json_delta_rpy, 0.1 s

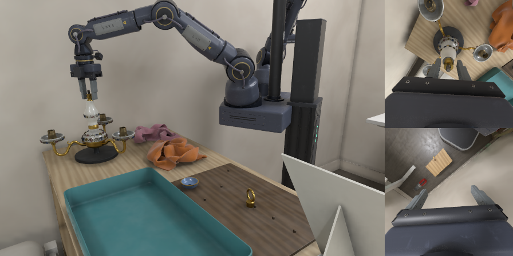R 43 -439 346, 0 0 -100, 87 50 0, 110. L 518 561 247, 0 0 -100, -99 -14 0, 40. Base. Camera -373 1233 430, 51 -81 -29, -85 -53 -2

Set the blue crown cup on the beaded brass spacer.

{"left": {"position": {"x": 0.1, "y": -0.1, "z": 5.2}}}
